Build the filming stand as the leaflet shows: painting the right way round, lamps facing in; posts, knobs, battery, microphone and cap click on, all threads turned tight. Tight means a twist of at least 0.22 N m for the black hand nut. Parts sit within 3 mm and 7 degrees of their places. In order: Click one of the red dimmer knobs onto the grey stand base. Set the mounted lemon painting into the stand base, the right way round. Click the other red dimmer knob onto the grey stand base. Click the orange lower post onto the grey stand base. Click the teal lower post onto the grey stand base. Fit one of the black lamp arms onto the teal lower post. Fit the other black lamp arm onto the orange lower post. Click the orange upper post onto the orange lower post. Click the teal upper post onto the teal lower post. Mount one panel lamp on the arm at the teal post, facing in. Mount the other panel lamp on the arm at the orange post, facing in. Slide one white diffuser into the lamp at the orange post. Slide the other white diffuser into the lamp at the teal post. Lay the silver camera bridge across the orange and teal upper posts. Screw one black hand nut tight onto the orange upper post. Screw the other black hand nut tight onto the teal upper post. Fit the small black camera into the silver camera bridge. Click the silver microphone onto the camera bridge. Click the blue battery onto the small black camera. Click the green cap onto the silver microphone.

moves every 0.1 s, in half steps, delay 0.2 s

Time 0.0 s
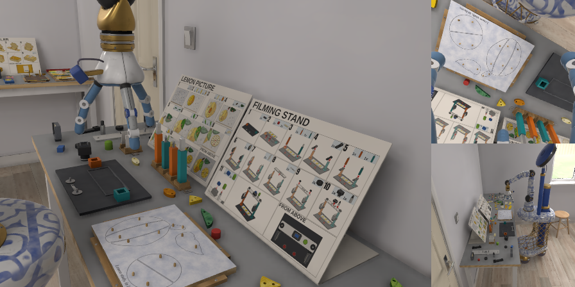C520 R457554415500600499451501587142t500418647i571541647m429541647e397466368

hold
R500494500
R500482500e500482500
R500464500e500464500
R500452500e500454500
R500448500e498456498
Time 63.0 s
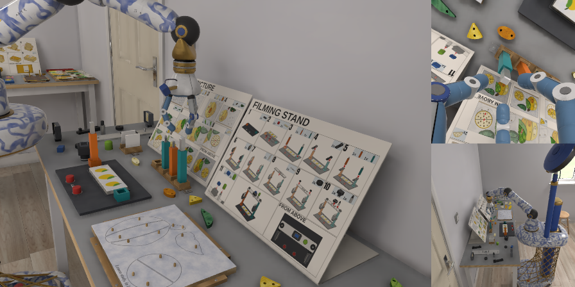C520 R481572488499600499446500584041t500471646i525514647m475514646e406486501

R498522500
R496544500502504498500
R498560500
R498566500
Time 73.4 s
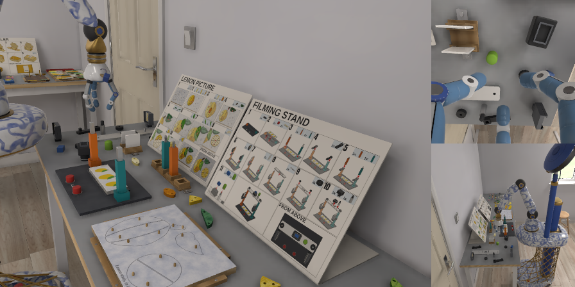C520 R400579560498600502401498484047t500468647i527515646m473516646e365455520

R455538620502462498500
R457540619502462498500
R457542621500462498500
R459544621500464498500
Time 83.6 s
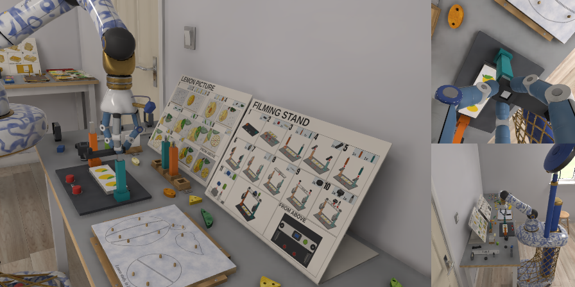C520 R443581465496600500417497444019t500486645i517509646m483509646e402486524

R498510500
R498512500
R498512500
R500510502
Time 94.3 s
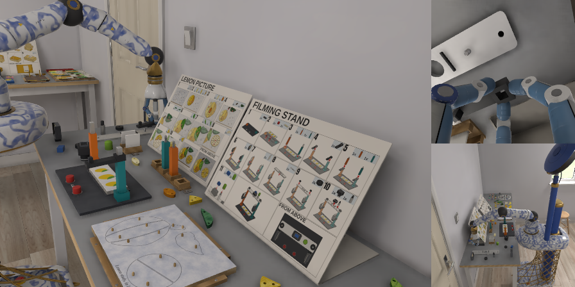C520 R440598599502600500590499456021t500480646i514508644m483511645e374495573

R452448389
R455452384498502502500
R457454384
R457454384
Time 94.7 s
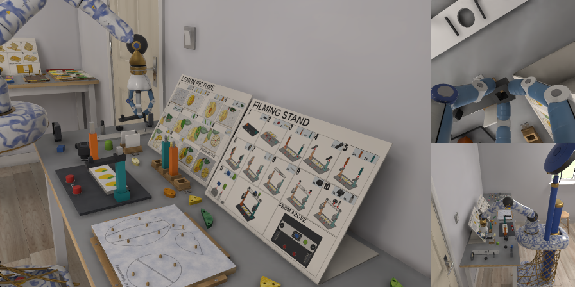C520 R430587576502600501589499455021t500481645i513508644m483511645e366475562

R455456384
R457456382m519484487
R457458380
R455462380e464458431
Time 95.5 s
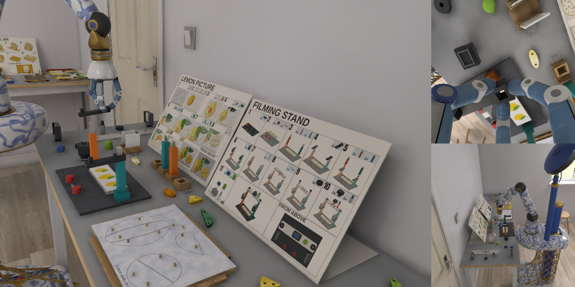C520 R412572527501600502589500454021t500481645i513508644m482510645e353453531

R488512463
R496508484t500514493i489493494m516485489
Rt500513494i491495495m514486491
Rt500511495i493495496m512487492
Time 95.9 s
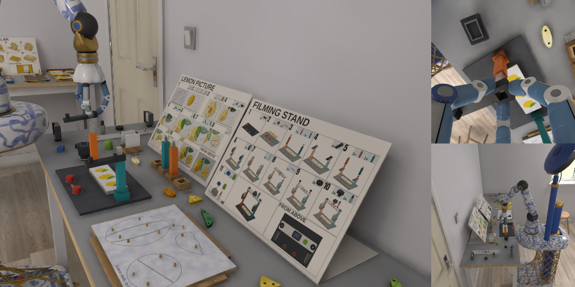C520 R409574518501600501589500455021t500481645i513508644m482510645e353453527

Rt500512495
R500502498498500502500
R500506498496498504500
R500510498497496506500
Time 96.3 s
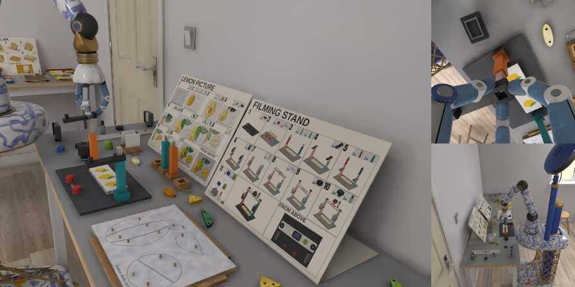C520 R408574517500600500589500454021t500480646i513508644m482510645e354453528

R502510496497496508500
R502510496497498506500
R500510496496498504500
R500508498
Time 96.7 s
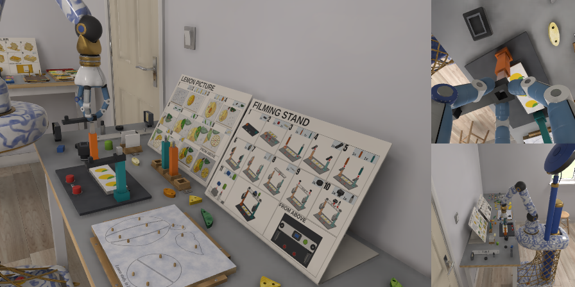C520 R408576517495600498590503456021t500480646i513508644m482510645e357455532

Rt500513494i494496497
R500504500
R500506500
R500508500
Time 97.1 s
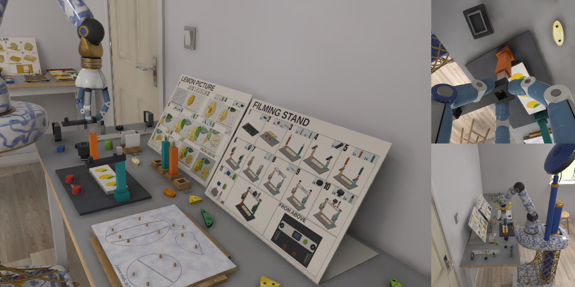C520 R408577516494600497590504457021t500480646i513508644m482510645e359456533

R500508498
R500510498
R500510500
R500510500
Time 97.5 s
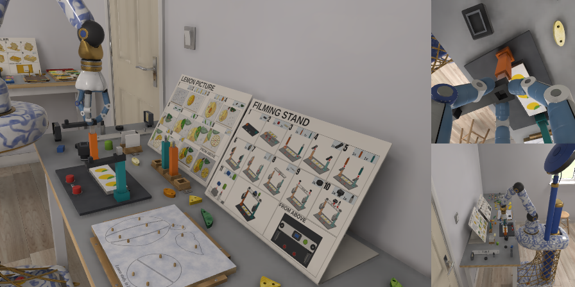C520 R408579516494600497590504457021t500480646i514508644m482510645e360456534

R498510500
R498512498t499514493i494496497m513487492
R500512498
R500512498
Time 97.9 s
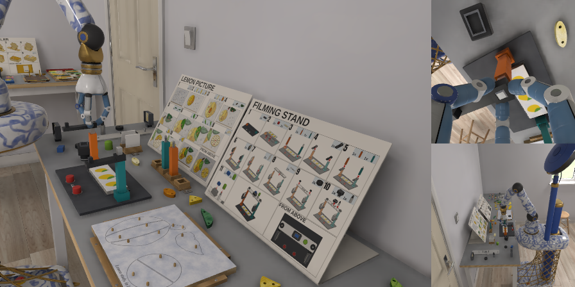C520 R408582516494600497590504457021t500480646i514508644m482510645e362457534

R500510500t499516492i492495496m515485490
R498510500t499514494i495496498m513487492
R498512498
R500510498t499514493
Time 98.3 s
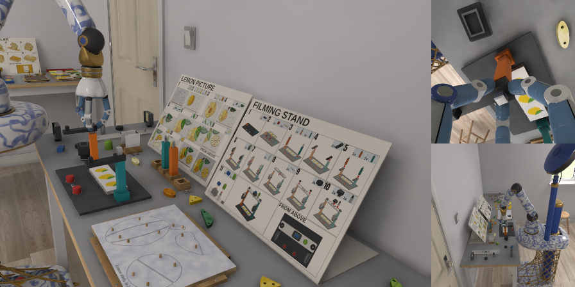C520 R408584516494600497590504457021t500480646i514508644m482510645e364458535

R500508500498500502500t499516492i492494495m515485490
R500508500t499517491i489493494m517483488
Rt499519490i487492493m519482487
R500498500t499519490i488492493m519482486
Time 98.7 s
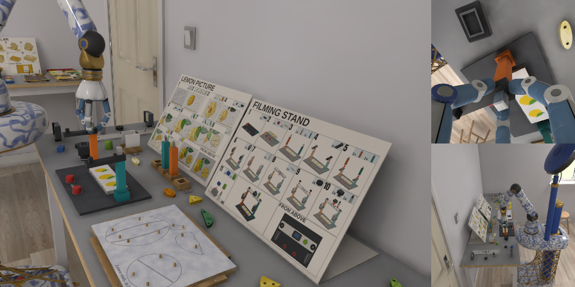C520 R408586516494600496590504457021t500481645i513508644m482510645e366460536

R500498498t499519490
R500500498t499519490
Rt499518491i489492494
hold
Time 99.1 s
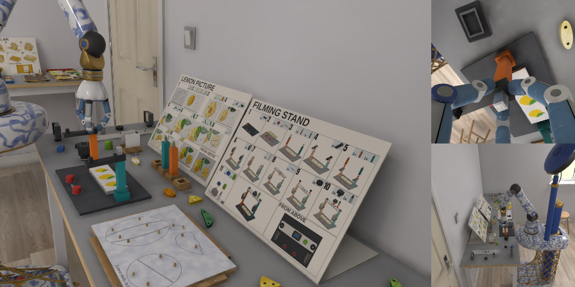C520 R408586516494600496590504457021t500481645i513508644m482510645e366460536

hold
Rt499515493i491494495m517487490
Rt500506498i496498499m506494497
Rt500499500i501500500m499500500
Rt500499500i501501500m499500500
Rt500498500i501501500m498500500
Ri502501500m498501500
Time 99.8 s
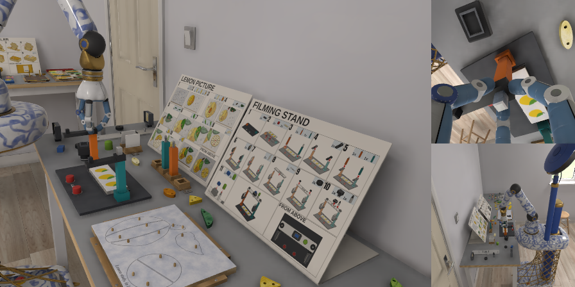C520 R408586516494600496590504457025t500478646i515509644m481511646e366460536

Rt500495500i505503501m496502500
Rt500494500i508505501m495503500
Rt500494500i507504501
Ri505503502m498501501
Rt500499500i503502501
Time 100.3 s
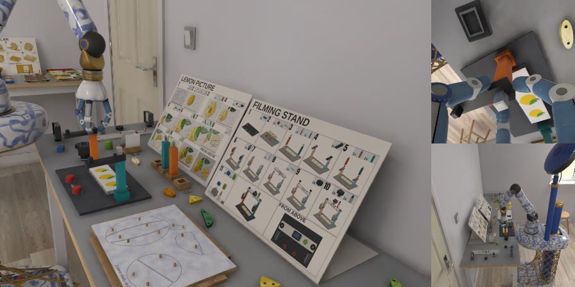C520 R408586516494600496590504457037t500472646i522512645m476514646e366460536

Ri502501501
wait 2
R500496500
R500476500
R502452500502496500500
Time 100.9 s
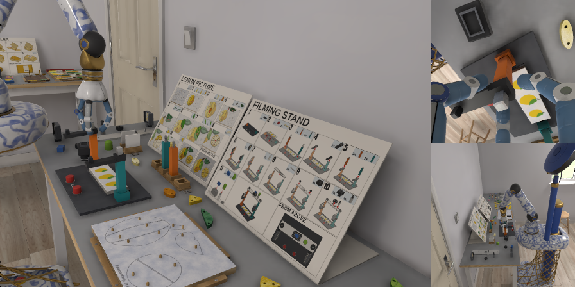C520 R408586516494600496590504457041t500471646i524514646m476514647e366459536

R518436496502476500500
R537432490504452502500
R557450484504434502500
R566472479504426502500
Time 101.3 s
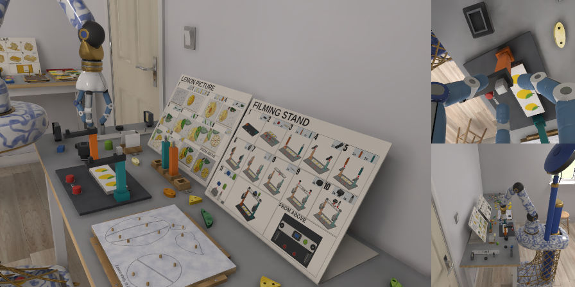C520 R411575515495600497595504468041t500471646i525514646m476514647e359455530

R568488480504420502500
R566496481504420502500
R562500481504420500500
R561502483504420500500e543520489
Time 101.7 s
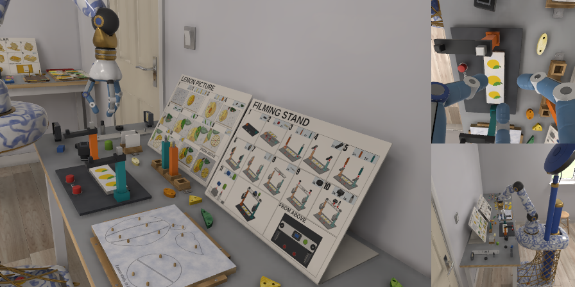C520 R424569512495600498597505522041t500471646i525514646m476514647e367458528

R559504484504420498500e541520489
R559504484504420498500
R558504482504420498500
R558504482504422498500
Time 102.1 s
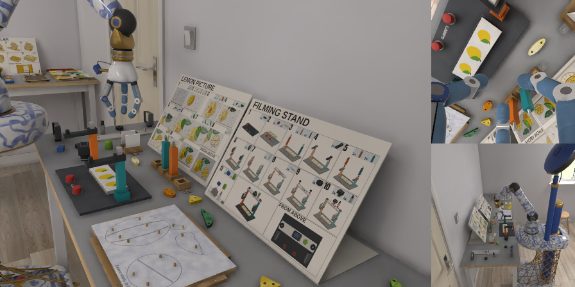C520 R437570508496600498569504573041t500471646i525514646m475514647e377462525

R559504484502422498500
R560504481502420498500
R562506481502420498500
R566508481502422498500
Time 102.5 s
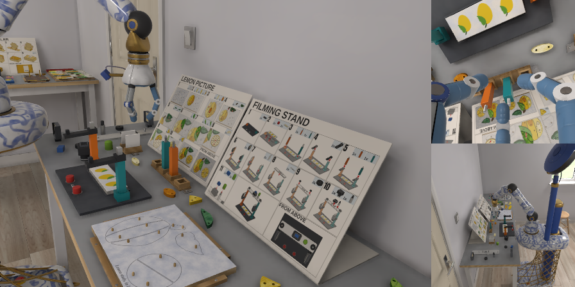C520 R450571505498600499517502599041t500471646i525514646m475514647e385468519

R572514480502424498500
R572522480502428498500e549552472
R555534484502450496500e540546482
R531540491502476496500
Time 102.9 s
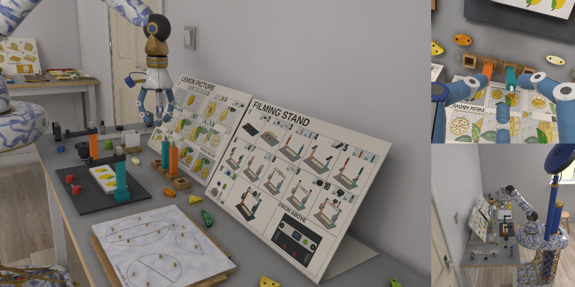C520 R465573501499600499461500592041t500471646i525514646m475514647e396477512

R512528497
R502512500
hold
R500500500500500500500
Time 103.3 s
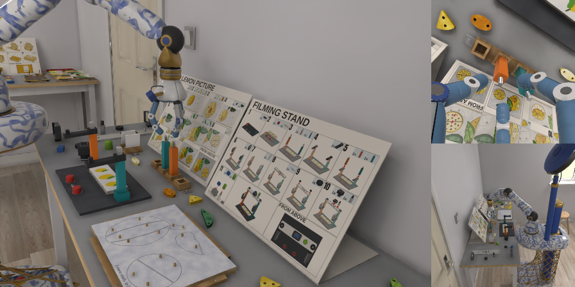C520 R472579499500600500446500584041t500471646i525514646m476514647e400482511

hold
hold
hold
hold
